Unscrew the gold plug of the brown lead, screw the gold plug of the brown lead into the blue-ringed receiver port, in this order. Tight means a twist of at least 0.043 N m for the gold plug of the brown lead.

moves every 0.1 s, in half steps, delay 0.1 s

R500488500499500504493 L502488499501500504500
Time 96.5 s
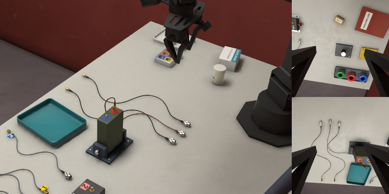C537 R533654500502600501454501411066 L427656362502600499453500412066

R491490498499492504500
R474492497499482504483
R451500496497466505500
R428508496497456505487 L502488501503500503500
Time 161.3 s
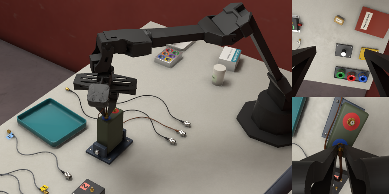C537 R489697491503600498599497489008 L427656362502600499453500412066

hold
hold
R494468495498524507500
R493468496498572507500
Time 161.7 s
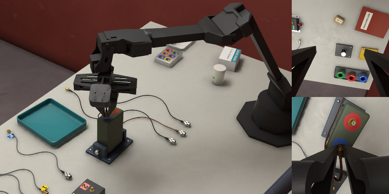C537 R489697491503600498599497490007 L427656362502600499453500412066

R491468497500618506500
R491470497499644504500
R491470498499650504500
R493470498499652504500
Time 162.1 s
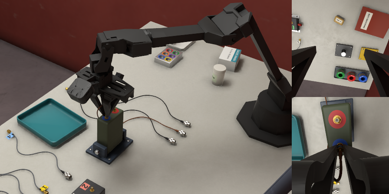C537 R489697491502600498580497440007 L427656362502600499453500412066

R493470498499652504500
R495470497499652504500
R497468497499652504500
R497468497499652504500
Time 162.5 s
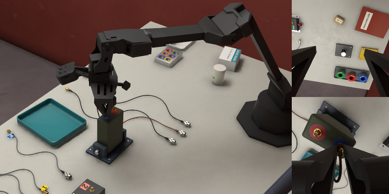C537 R488697492502600499492499400007 L427656362502600499453500412066

R497468497499652504500
R497468497499652504500
R498468494499652504500
R498468494499652504500
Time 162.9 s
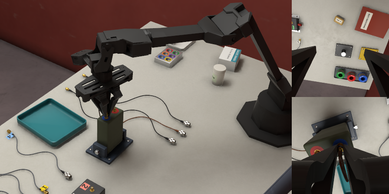C537 R489697493502600500424502435007 L427656362502600499453500412066

R498468494498626507500
R496468493498578507500
hold
hold
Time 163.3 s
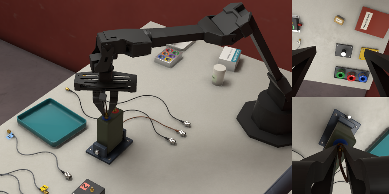C537 R489697493503600500400503506007 L427656362502600499453500412066

R494468493497502509512
hold
hold
hold
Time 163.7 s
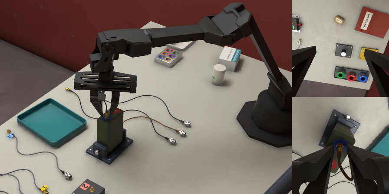C537 R489697493503600500400503508019 L427656362502600499453500412066

R496468495496492507500
R496468493496452507500
R494470493497402509500
R494470493497366509500
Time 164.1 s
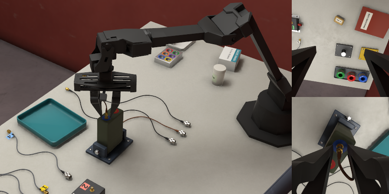C537 R489697493503600500400503501019 L427656362502600499453500412066

R491470492495352512500
R493470492495348512500
R493470492495346512500
R496470493497346509500
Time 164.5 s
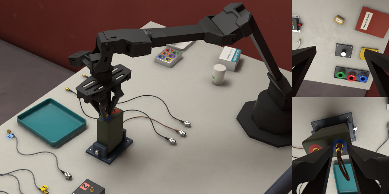C537 R488697492502600499430501428019 L427656362502600499453500412066

R498470492497346509500
R498470492497346509500
R498470492497346509500
R498470492495346510500
